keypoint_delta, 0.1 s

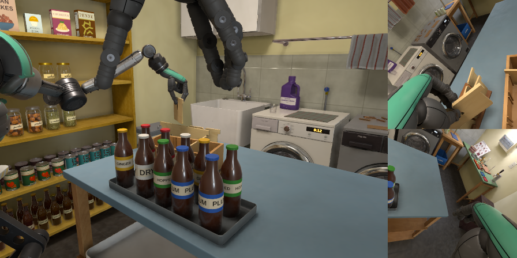R -27 13 261, 0 100 0, 97 0 25, 96, tips 15 -12 123, 21 106 124, 4 106 125, -13 107 122, -28 104 102. L -62 149 1038, 3 100 1, -96 3 -28, 1, tips 15 -38 124, 23 -54 125, 6 -54 125, -10 -43 56, -22 -42 51. Base. Camera 368, 0 25 97, 100 -1 0

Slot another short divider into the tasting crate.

R500500500 L504500468501501500502501493t501490497i499506497m500504498r500500500l501501501 B500500500
